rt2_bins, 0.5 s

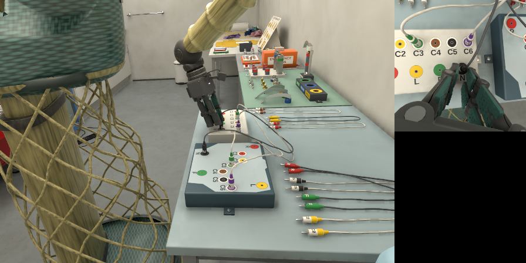R 443 -100 75, 28 -19 -94, -55 -83 0, 16. Base. Camera 290 -896 424, 10 90 -43, 99 -15 -7

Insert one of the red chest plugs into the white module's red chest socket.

0 134 126 189 158 176 145 218 128 128 128
